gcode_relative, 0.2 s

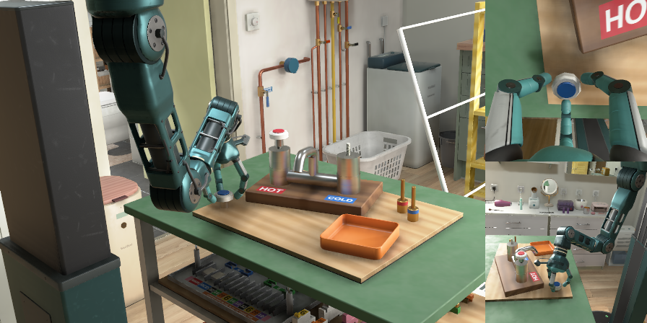R 428 199 51, 0 0 -100, -47 -88 0, 55, tips 0 -36 152, 31 18 152, -31 18 152. Base. Camera -512 -925 631, 63 70 -32, 73 -68 -6

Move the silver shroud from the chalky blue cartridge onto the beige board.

G91 G1 X0.1 Y0.1 Z27.3 A0.0 B0.0 C0.0 S72.7
M100 (thumb) 0.0 -3.3 0.0
M100 (index) 2.7 1.6 0.0
M100 (middle) -2.7 1.6 0.0
